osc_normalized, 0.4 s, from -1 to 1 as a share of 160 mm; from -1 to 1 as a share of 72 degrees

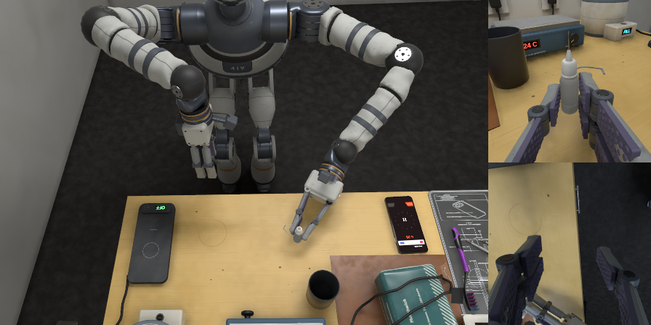R 491 -59 154, 14 7 -99, -99 10 -13, 60. L 626 159 48, 82 -51 -25, -53 -85 0, 19. Camera 1020 60 936, -55 -4 -83, 0 100 -4

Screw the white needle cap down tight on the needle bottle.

[0.000, 0.001, 0.000, 0.000, 0.000, 0.000, 0.00, 0.239, 0.258, -0.059, 0.002, 0.005, -0.013, 0.77]
